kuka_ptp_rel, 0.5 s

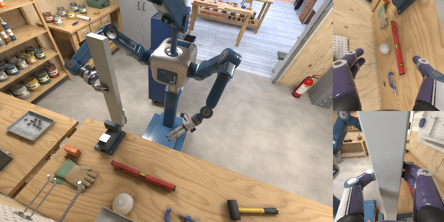R joints 149 31 78 52 -89 -22, 584 -211 497, 7 98 -16, 100 -7 0, 32, tips 0 -24 145, 12 25 146, -12 25 146. L joints 153 27 106 55 -28 -92, 639 211 311, 55 -57 -60, -63 18 -75, 109, tips 0 64 145, 12 -62 146, -12 -62 146. Torso joints 829. Camera 1133 288 1098, -63 -17 -75, -34 94 7

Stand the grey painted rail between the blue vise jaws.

R: PTP_REL {A1 0.41, A2 6.11, A3 -1.42, A4 -7.19, A5 -4.01, A6 0.02}
R: GRIP(16.6)
L: PTP_REL {A1 0.00, A2 0.11, A3 -0.02, A4 -0.14, A5 0.00, A6 0.05}
L: GRIP(108.8)
